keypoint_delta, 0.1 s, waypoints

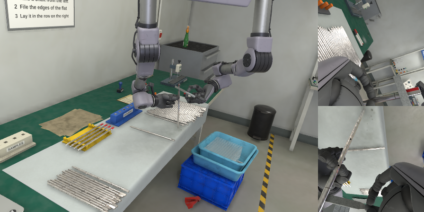R 182 409 1215, -92 -21 -33, -9 93 -36, 0, tips 15 36 109, 21 54 110, 5 45 62, -12 43 56, -28 40 51. L 164 463 1286, 99 -11 -3, -6 -32 -95, 0, tips 16 -38 109, 21 -54 110, 5 -45 62, -12 -43 56, -28 -40 50. Base. Camera 646, 4 38 93, 99 -11 0

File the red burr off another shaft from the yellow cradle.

R508499488500496502499504499t504518489i499485490m500500500r500500501l500500501 L499501498501503500501504500t503485494i499518484m500500500r500501500l500501501 B500500500
